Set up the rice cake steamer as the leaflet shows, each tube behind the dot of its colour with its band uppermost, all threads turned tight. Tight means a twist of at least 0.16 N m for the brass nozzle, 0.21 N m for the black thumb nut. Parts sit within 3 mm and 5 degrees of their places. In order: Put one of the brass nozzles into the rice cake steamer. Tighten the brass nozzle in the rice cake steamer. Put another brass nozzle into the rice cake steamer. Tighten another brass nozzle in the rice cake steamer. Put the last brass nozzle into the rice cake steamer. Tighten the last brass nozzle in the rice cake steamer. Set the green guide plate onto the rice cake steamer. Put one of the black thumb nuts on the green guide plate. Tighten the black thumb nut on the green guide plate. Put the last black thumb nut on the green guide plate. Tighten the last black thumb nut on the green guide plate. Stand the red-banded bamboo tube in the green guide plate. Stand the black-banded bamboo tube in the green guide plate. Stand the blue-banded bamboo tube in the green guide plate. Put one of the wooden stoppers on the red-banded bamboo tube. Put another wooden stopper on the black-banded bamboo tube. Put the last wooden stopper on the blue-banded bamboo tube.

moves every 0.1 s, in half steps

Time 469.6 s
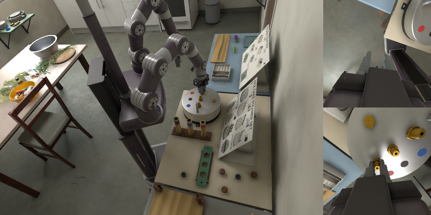C547 R524746496500600500415500447017e497632467 L492722547500600500481500402036e471600533

R499498498502620499500
R499498498502618499500
R499498498501618498500
R499498498501604498510
R499498498499520498500
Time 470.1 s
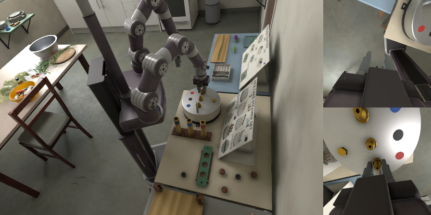C547 R524746496500600500409500541027e497632467 L492722547500600500481500402036e471600533

R498500499500430500500
R498500499500388500500
R497498497500380500500
R497498497500380500500
R499498498500380500500
